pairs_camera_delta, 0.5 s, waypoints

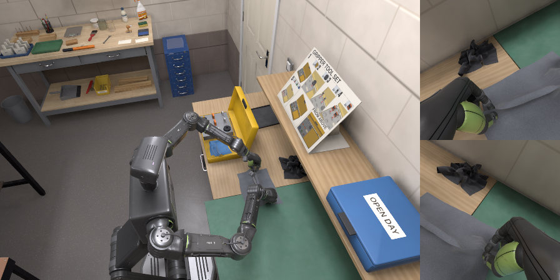R 308 319 1527, -5 51 86, 98 -16 15, 0, tips 16 41 122, 17 54 123, 7 45 63, -10 43 56, -22 42 51. L 265 183 1655, 5 83 56, -98 16 -14, 0, tips 15 -41 123, 16 -56 124, 7 -44 65, -10 -42 58, -21 -41 52. Base. Camera 1397, -6 -68 -73

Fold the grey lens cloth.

R: position x=+0 y=-3 z=-3 grip=+1 thumb thumb_x=+1 thumb_y=+6 thumb_z=-2 index index_x=+1 index_y=-6 index_z=-2 middle middle_x=+0 middle_y=+0 middle_z=+1 ring ring_x=+0 ring_y=+0 ring_z=+0 little little_x=+1 little_y=+0 little_z=+0 | L: position x=+0 y=-3 z=-3 rotation rx=+0.0 ry=+0.0 rz=+0.1 thumb thumb_x=+0 thumb_y=-3 thumb_z=-1 index index_x=+0 index_y=+2 index_z=-1 middle middle_x=+0 middle_y=+0 middle_z=+0 ring ring_x=+0 ring_y=+0 ring_z=+0 little little_x=+0 little_y=+0 little_z=+0
